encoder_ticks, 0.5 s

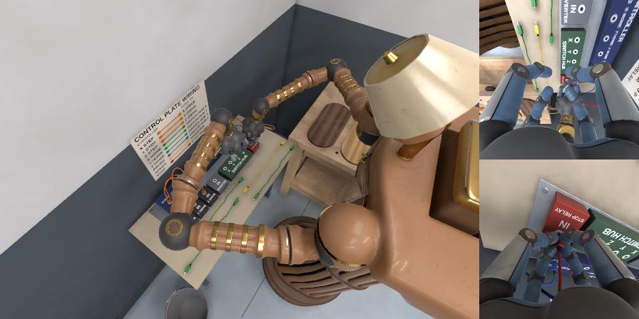R joints 61 83 -107 116 68 -68 -5, 638 -263 81, 20 9 -98, 40 90 17, 9, tips 0 -15 177, 14 0 178, 0 14 177, -14 -1 177. L joints 31 91 -84 112 95 -84 -59, 588 -24 290, -2 -20 -98, 77 62 -15, 43, tips 0 31 179, 31 -1 179, 0 -31 179, -31 0 179. Torso joints 392. Base. Camera 230 510 1221, 28 -46 -84, -86 -50 -1
2740,2990,833,3373,2823,1275,1991,9,0,-15,177,14,0,178,0,14,177,-14,-1,177,2401,3080,1091,3324,3134,1097,1377,43,0,31,179,31,-1,179,0,-31,179,-31,0,179,392,0,0,2048

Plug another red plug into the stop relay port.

2733,2979,814,3351,2816,1291,1984,0,0,13,157,-27,0,144,0,-27,144,26,0,144,2399,3078,1089,3319,3133,1097,1374,43,0,32,178,31,-1,179,0,-31,179,-32,0,179,393,0,0,2048
